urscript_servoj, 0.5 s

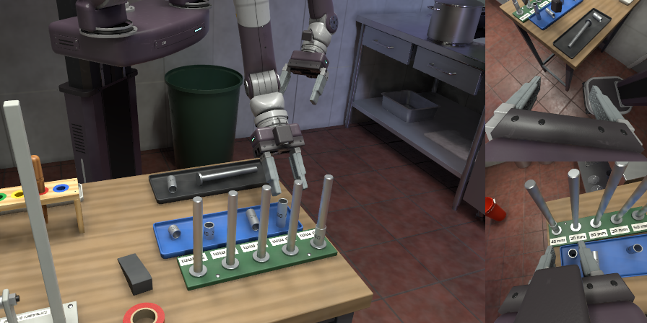R joints 0 60 14 95 55 -38 -13, 564 -301 95, 51 -50 -70, -71 -71 -1, 46. L joints 4 61 -5 106 66 48 13, 454 65 142, -5 -68 -73, -97 19 -11, 94. Torso joints 796. Camera 772 -1034 571, -34 80 -49, 91 41 4
servoj([0.0026, 1.0447, 0.2390, 1.6508, 0.9531, -0.6569, -0.2260]) # right
rq_move(129) # right
servoj([0.0693, 1.0666, -0.0812, 1.8567, 1.1473, 0.8340, 0.2335]) # left
rq_move(0) # left
set_torso([0.796])

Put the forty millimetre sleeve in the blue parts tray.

servoj([0.0604, 1.3575, 0.0803, 1.2826, 1.1539, -0.5421, -0.5360]) # right
servoj([0.0702, 1.0645, -0.0802, 1.8598, 1.1493, 0.8330, 0.2297]) # left
